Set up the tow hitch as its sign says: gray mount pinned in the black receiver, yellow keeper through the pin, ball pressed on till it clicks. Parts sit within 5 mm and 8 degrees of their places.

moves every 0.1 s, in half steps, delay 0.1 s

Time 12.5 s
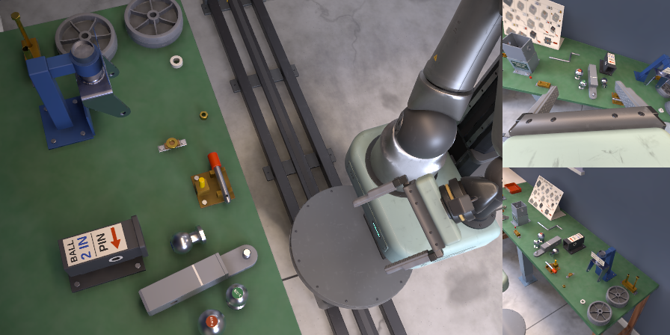C565 R561725323418552474454467582110e610659421

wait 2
R498500498502502500500
R494502495504502498500
R489504491506504497500e504492474
R483504488508506495500e505488462
R479508484512508495500e500486452
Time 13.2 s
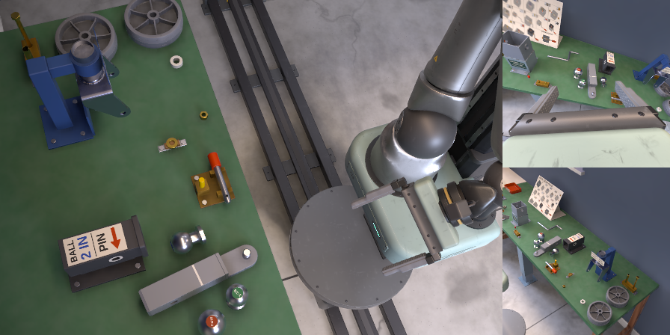C565 R559725322419554478455465582110e610658418

R475510482515510493500e497484442
R470514479515512489500e494484433
R462518479517512487500e486484427
R454524478519512486500e477488422
R448528477518514483500e467490417
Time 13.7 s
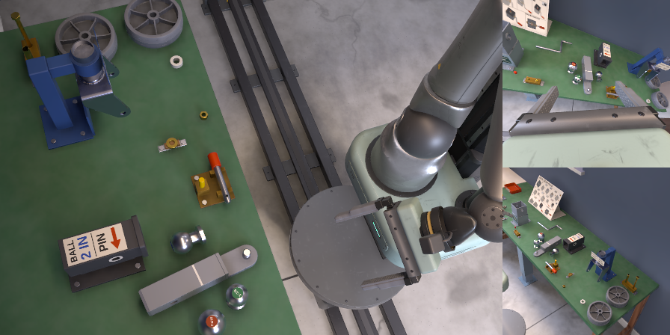C565 R551728316422562494460457581110e609653401

R442534479518516479500e455494416
R433540482518516477500e443498417
R427548486516516473500
R422552491513516471500
R418558499511516469500e411518438
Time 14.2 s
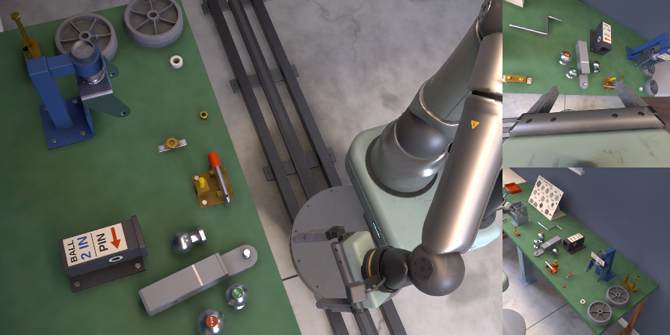C565 R534739311437576517462451578110e595652377

R415562507509516469500e400524449
R411566512505516466500e393532463
R412568518501516466500e392538474
R413570527497516468500e393544489
R417570535495516467500e393548503
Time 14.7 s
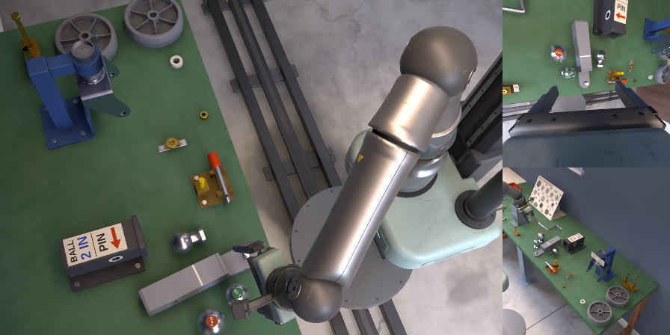C565 R510757312468590531460457581110e567660363

R420570539491516469500e398552515
R424568544488516471500e403554526
R432566546486516473500e413556535
R438562549486514475500e422556539
R445556549486514479500e434554542
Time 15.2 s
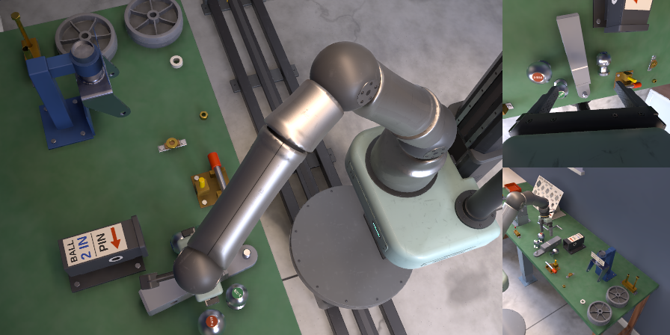C565 R488776323501597526463476590110e539675368

R452550546485514483500e444548543
R458546543485512485500e452544542
R464540539487510487500e462540539
R473532534491508491500e471534534
R480524526493506493500
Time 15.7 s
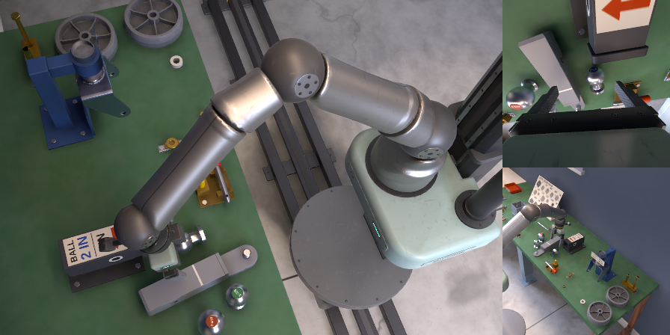C565 R475790336521597512472494596110e524689379

R486518519494504495500
R493510511496502498500
R498502504
hold
hold
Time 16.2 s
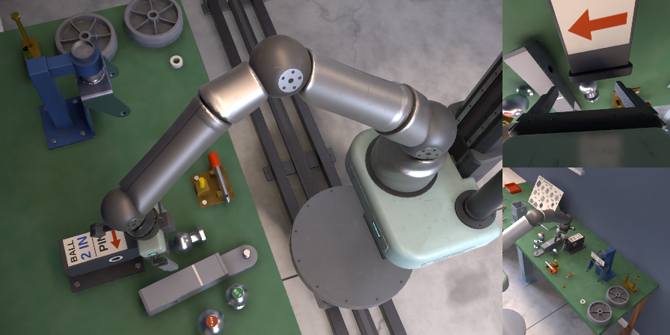C565 R472794340525597507475500597110e520693383

R500500500500500500460
R500500500500500500460
R500500500500500500470
hold
R502502500
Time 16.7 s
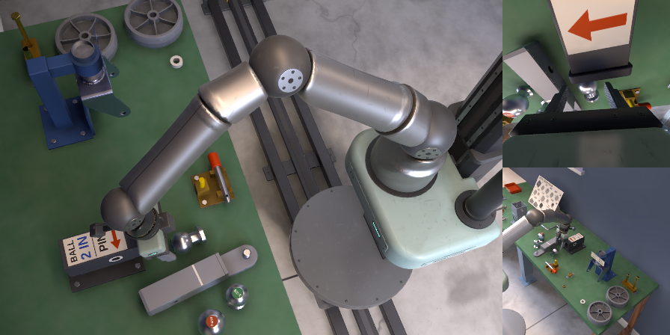C565 R471794340525597507475500597068e520693383

R508514503
R516528505
R523542508
R525546508500502500500
R522542506
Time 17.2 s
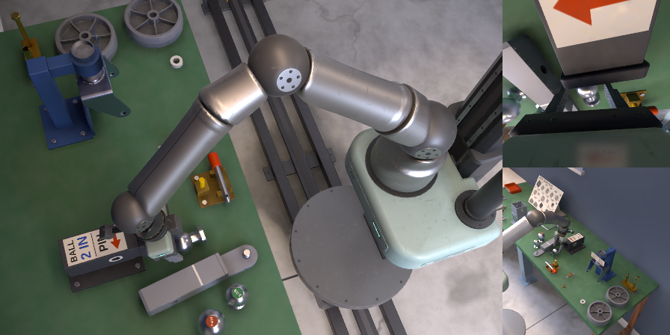C565 R476801341525597507475500597068e520694384

R516532503
R510520503
R506510503
hold
hold
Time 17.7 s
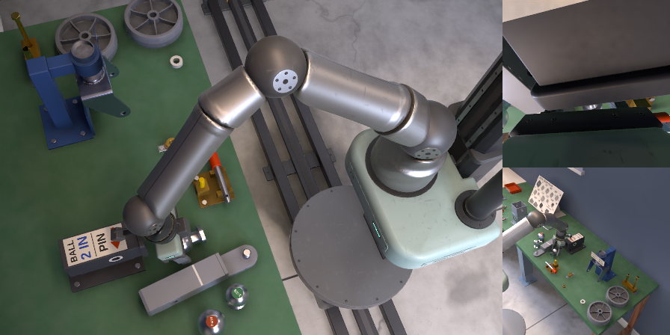C565 R479807342525596506476500597068e519695385

R500500500500500500460
R500500500500500500460
R500500500500500500460
R500500500500500500490
R500500500500500500490
R500500500500500500490
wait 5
R498486500497502510500
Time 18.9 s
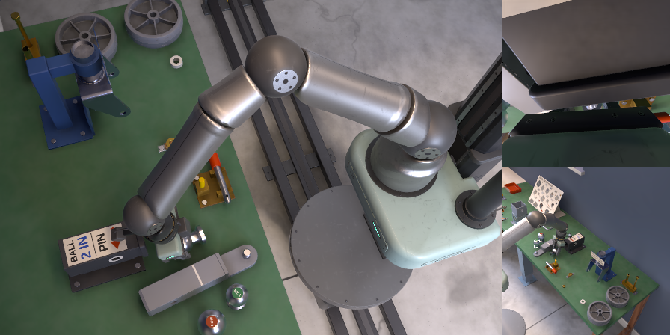C565 R479807342525597506476500597049e519695385

R494472501494504520500
R487468513494504526500
R476476526493506530500
R471484534491508533500
R471488536491508535500
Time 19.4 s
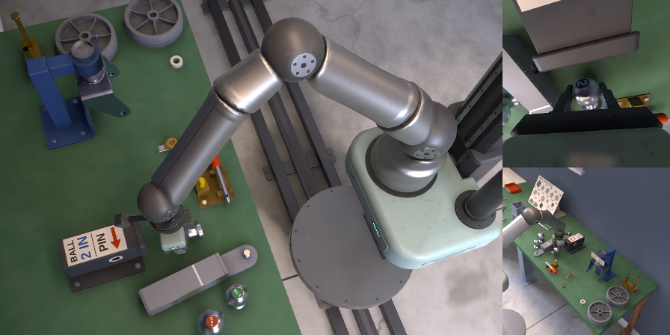C565 R476803345507600501479501598049e526686388

R471490538493506534500
R469488537493506534500
R471488538491508533500
R471488538491508533500
R471488538493508534500
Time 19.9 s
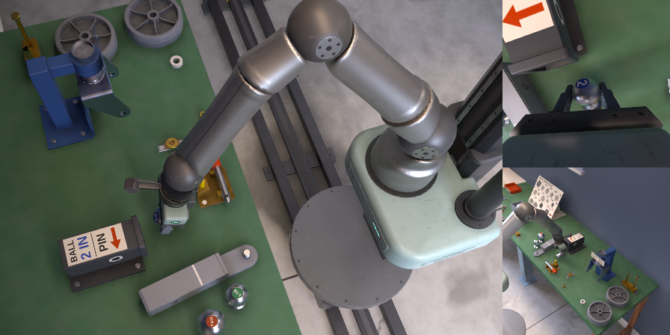C565 R467800355474596492485504599049e535677390

R473490536493506534500
R473488536491506533500
R471486538491508533500
R470484540491508535500
R468484539493508536500
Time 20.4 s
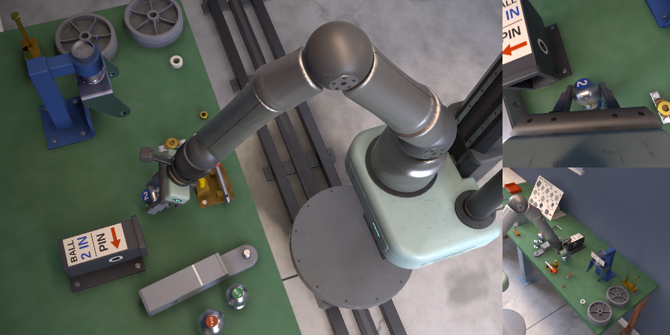C565 R459798365444582486490510599049e540673373

R470484542493508536500
R472484540493508536500
R472486540493508536500e470530495
R472488540493508534500
R472492542491508533500
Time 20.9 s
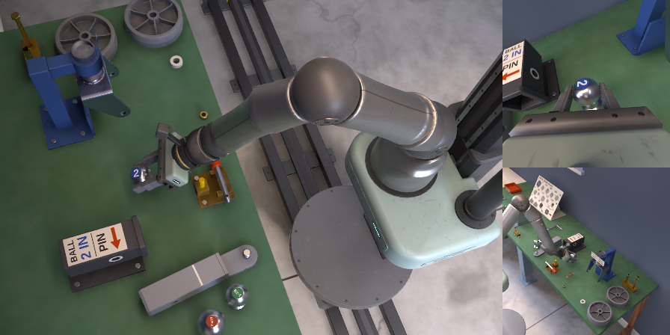C565 R450794376420558485493515599049e535680364

R475498538491506533500
R481512530494506528500
R488520521496504520500
R495514512
hold
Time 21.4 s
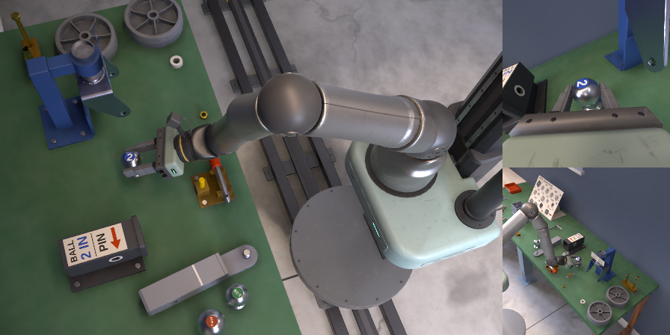C565 R444796385407533487494520598049e523694365

hold
hold
R500502498
R500508498
R500510500
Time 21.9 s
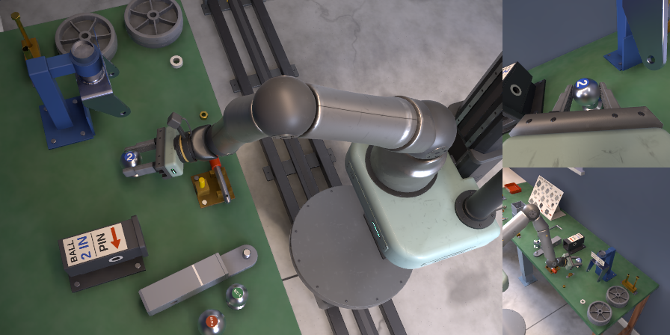C565 R444797386406533487494520598049e522695365

R502506500
R502502500
hold
hold
R500500500500500502519
hold
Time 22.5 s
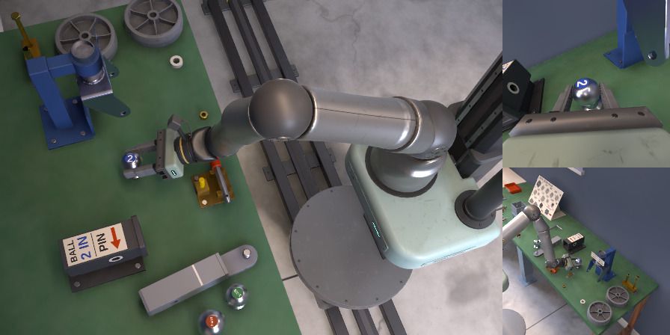C565 R444799386406533487494521598049e521697365

hold
hold
R502500500
R508486501
R514468501
R520452502
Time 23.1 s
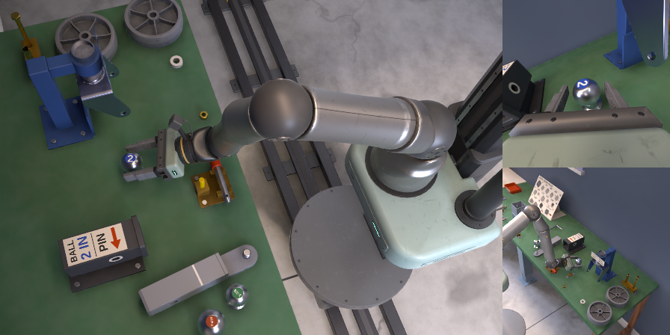C565 R445798386406532487494521598068e522696365

R524448502
R522454500
R514468499
R506484501
hold
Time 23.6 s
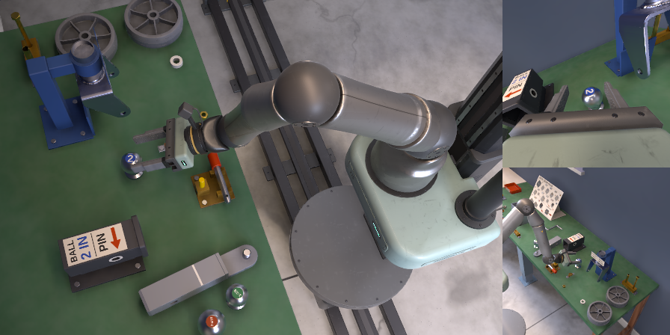C565 R450786386406532487493521598068e530685366

hold
B500501500
B500507500
B500518500
B500531500
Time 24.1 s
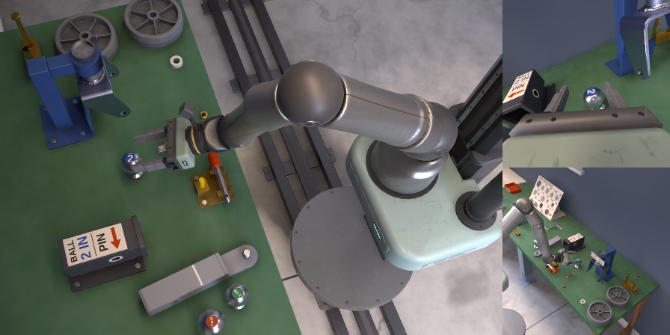C565 R451785384406532487494521598068e531684365

B500543500
B500552500
B500557500
B500560500
B500561500
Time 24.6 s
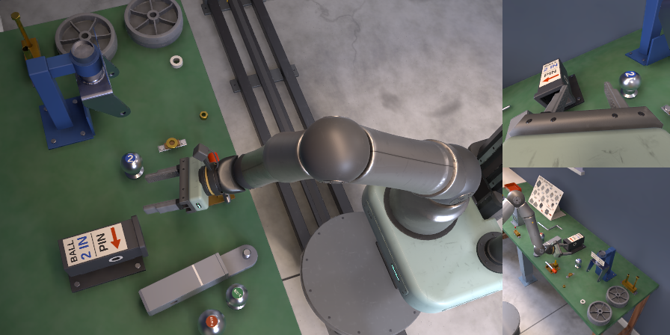C565 R460785359406532487494521598068e539684342

B500558500
B500553500
B500545500
B500534500
B500522500
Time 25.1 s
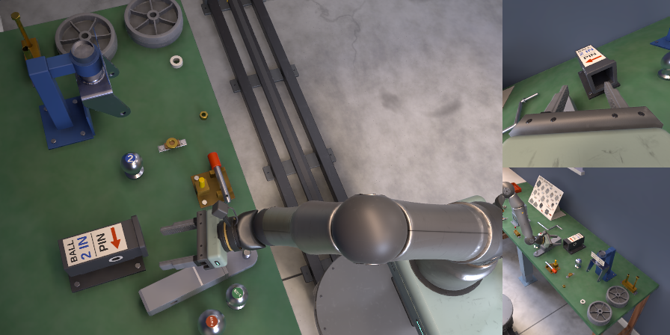C565 R470785331406532487494520598068e549684313

B500510500
hold
hold
hold
hold
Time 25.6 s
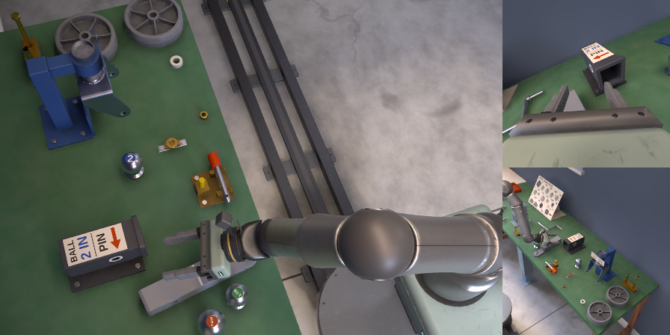C565 R471785328406532487494521598068e551684307

hold
R510502499505494494500
R522506498509488489497
R532508497511482485500
R538510497514478481500
R542510498516476479500
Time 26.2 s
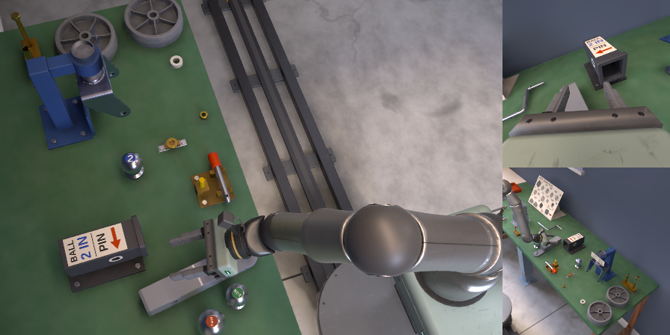C565 R475787327410540482487515598065e553681309

R545510496518476479500
R542510498518476479500
R542510498516476477497
R542510500516476477500
R542510500516478479500
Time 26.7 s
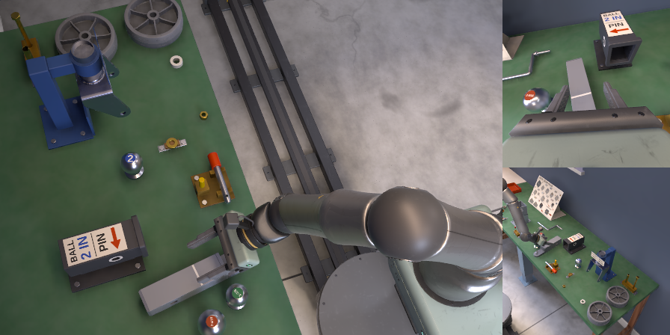C565 R487789327425560471466504594062e560674312

R534508499511482485500
R524504500507486489500
R512504501
R502500500502498498500
hold
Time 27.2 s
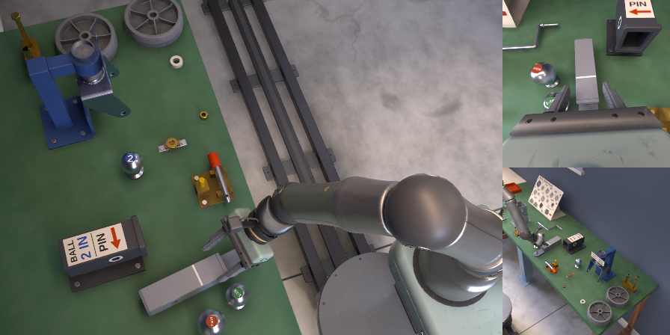C565 R495791327438572467453500588062e564671314

hold
R492518495
R487534493
R481546490
R481548490
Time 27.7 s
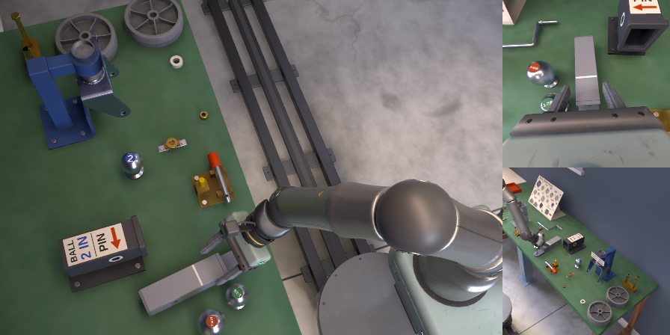C565 R494795326439572467453500588062e561674313

R483544490
R488532495
R492518497
R496510498
hold
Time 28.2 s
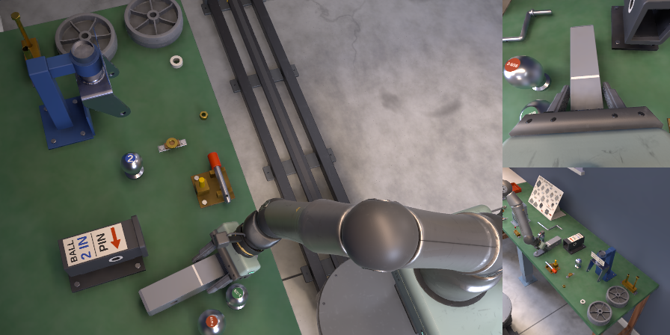C565 R490805324439572467453500588062e552683310

hold
R500500500500500500460
R500500500500500500460
R500500500500500500460
R500502500500500500490
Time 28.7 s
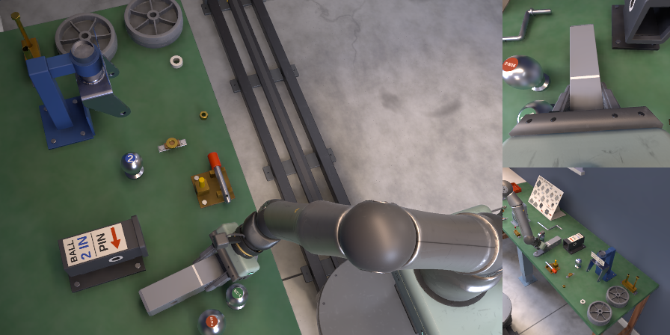C565 R490805324439572467453500588050e552683310

R500502500500500500490
R500502500500500500490
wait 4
R498478500
R502456502502502500500
R511428515500506502500
R529414533498510504500
R543438554497514506500
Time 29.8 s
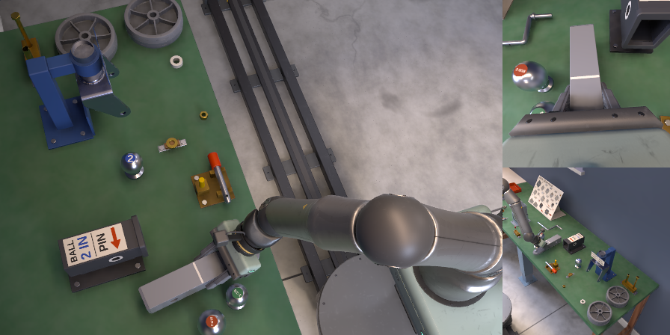C565 R491798325439573469454499589050e558677311

R548474566497516506500
R530496575500514502500
R508498575500510502500
R484500567
R471500558500502502500
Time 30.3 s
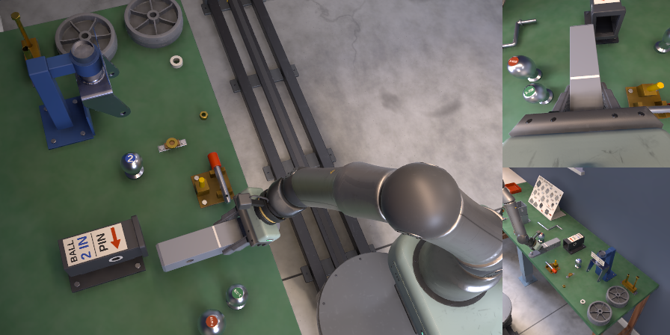C565 R499792343435572477465499594050e562671319

R470498544
R477494532
R488492519
hold
hold
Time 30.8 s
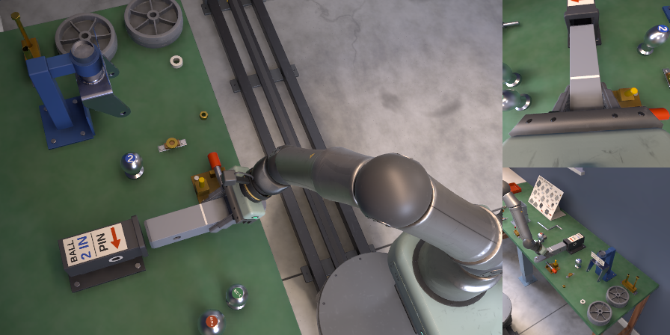C565 R492794354435573477466499594050e556676324

hold
R488492495498500504500
R475490490497500506500
R455490484
R441490481
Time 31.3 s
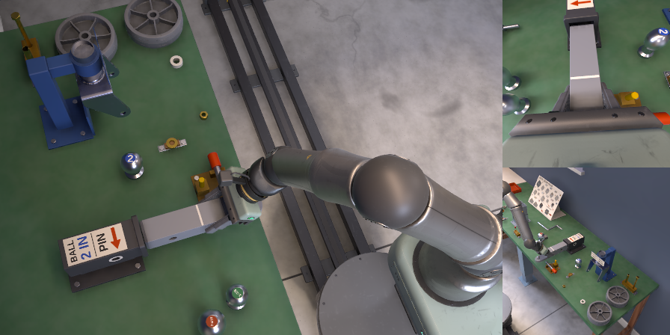C565 R489794352434572477466500594050e555677323

R430492476
R428492476
R426490473
R430490476
R447490481
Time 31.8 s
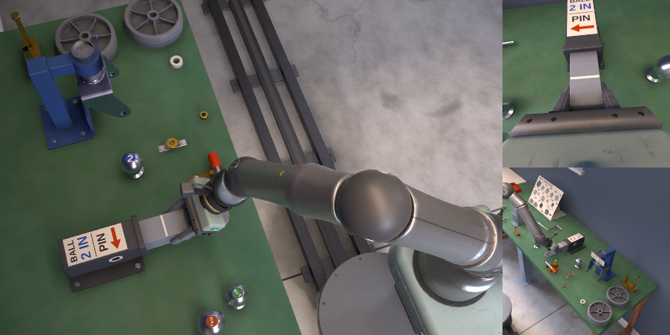C565 R469794346434572477466500594050e550682320

R467490489
R484492495
R498492498500500502500
R504492500
hold
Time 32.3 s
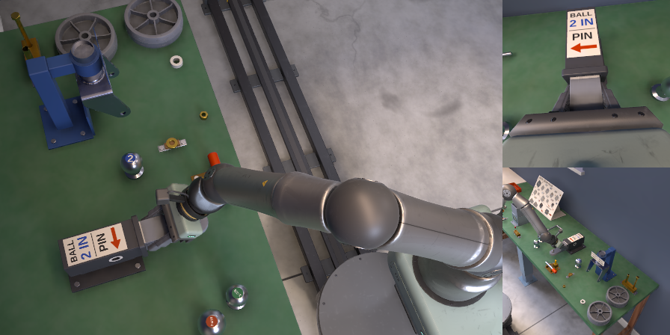C565 R461794342434571477467500594050e548685319

R500498500500500500524
hold
hold
hold
R502500500
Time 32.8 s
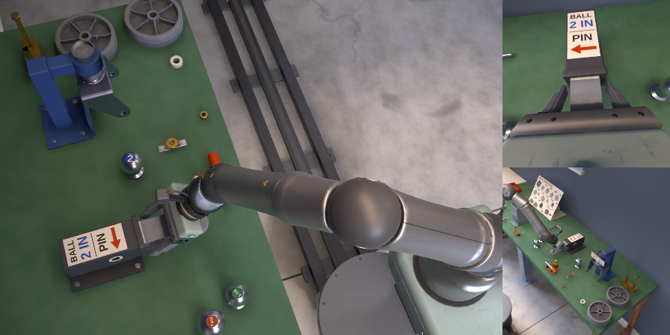C565 R460793342434571477467500594074e548685319

R506478501498502500500
R514452505496506500500
R523430516490510497500
R528424527484516495500
R533438539481522492500
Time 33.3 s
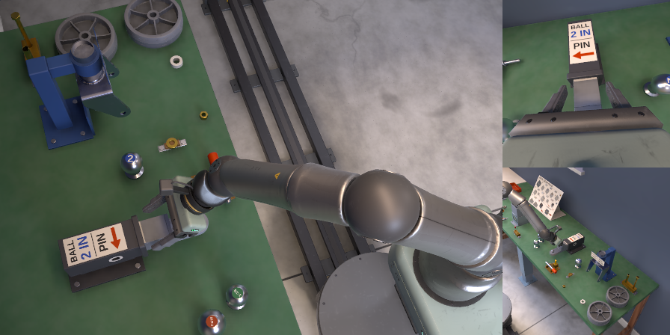C565 R463784344434571477471504596074e554678320

R534456543477524492500
R534464545475524492500e527480516
R534466549477526492500
R534470547477526492500
R534474547477524492497
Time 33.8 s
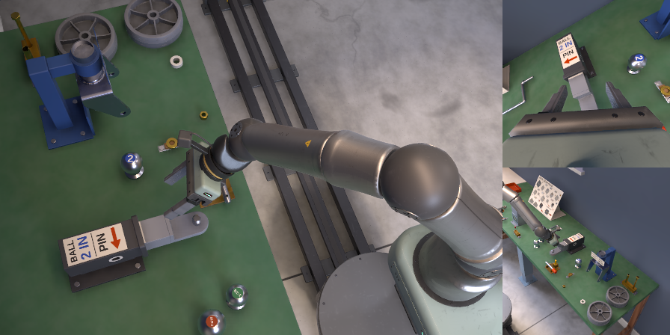C565 R473770356434571477495526596074e564670326

R532482545477524492500
R530492543477526492493
R530500543477526492500
R530508543477524492496
R528518543477524492500
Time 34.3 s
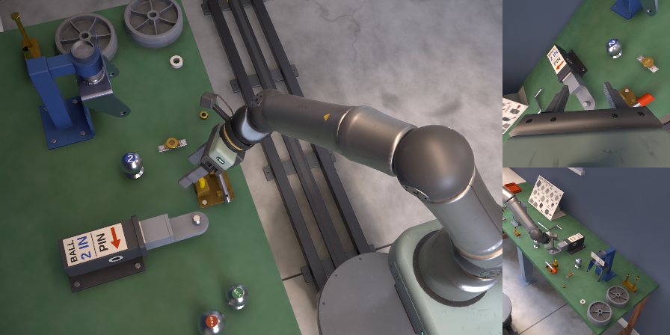C565 R481767369434571477520546586067e568667331

R529528541477526492494
R529536539477526492500
R529544539477526492493
R527548538477524492500
R527550538479524492494
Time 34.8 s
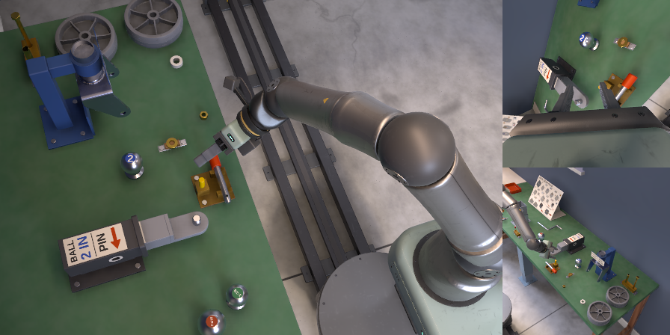C565 R489775380434572477544561566050e563671338

R527550538479526492500
R527550536477526492494
R527550536477524492500
R525548534479522492497
R520538528482520494500
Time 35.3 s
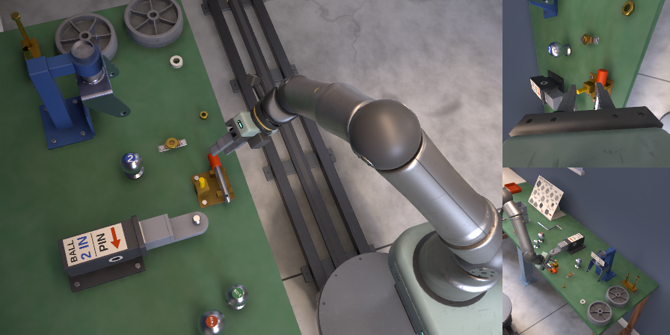C565 R497789391435572477562569538038e555680348

R514526519488514497500
R509514511494506497500
hold
hold
R482518494
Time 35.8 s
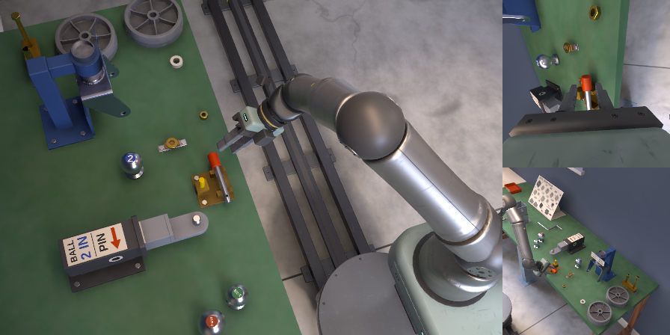C565 R500795396434572477568570524035e553684353

R467534489
R463538489e470532495
R471532489
R480522494
R492510497
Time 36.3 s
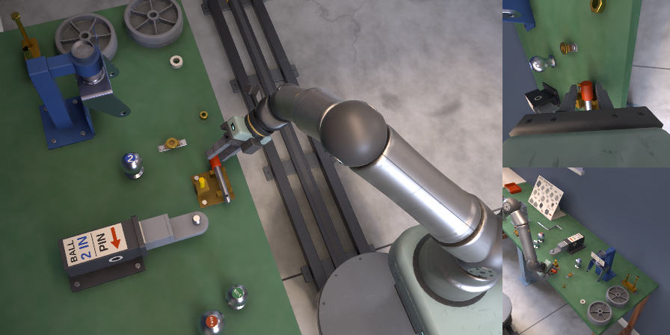C565 R493803393435572477568569525035e547690352

R498502500
hold
R500500500500502500483
hold
R500500500500500500500
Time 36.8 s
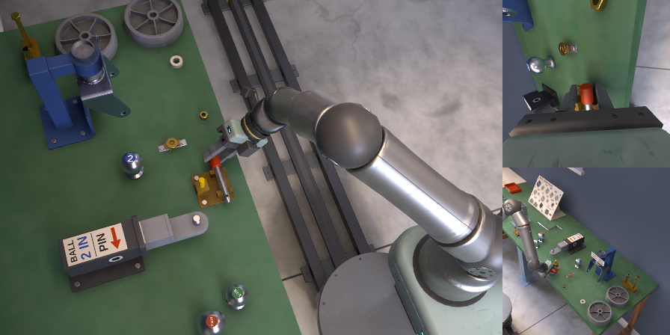C565 R492804393434572477568569524035e546691352

hold
hold
R500500500500500500492
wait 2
R500472500
R498440500
R490412497
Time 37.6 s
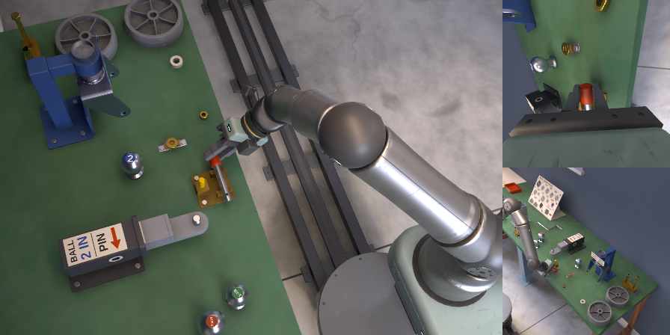C565 R491800393434572477568569524023e547690352

R474402494
R449410491498500502500
R425428487
R407458486500500502500
R397482483
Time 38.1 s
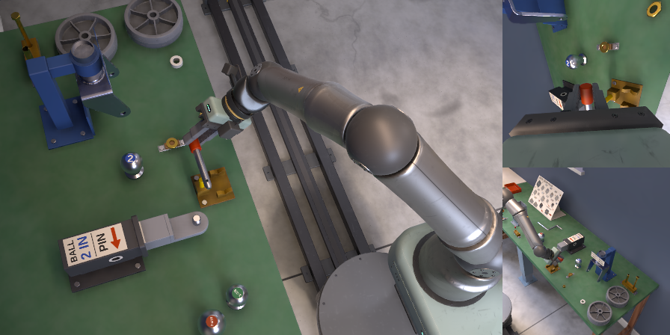C565 R478778390434572477567570524023e555679344

R393502483
R391508482498500502500e451554492
R391510482498500504500
R393514481
R402520477
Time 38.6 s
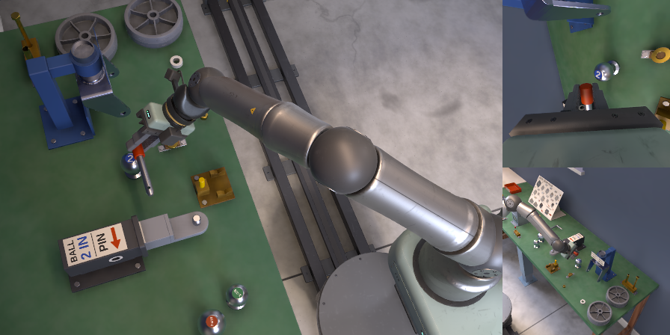C565 R448779385433571476566571524023e543691342

R410528472
R433542466
R455554462
R473552466
R486542473500500502500
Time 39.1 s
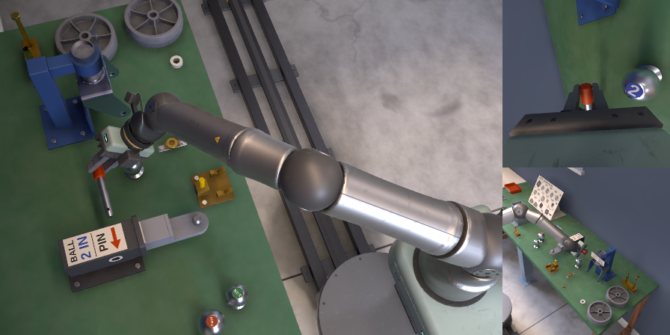C565 R429789376433570476566571524023e534707341

R495522484
hold
hold
R500498500498500500500
hold
hold
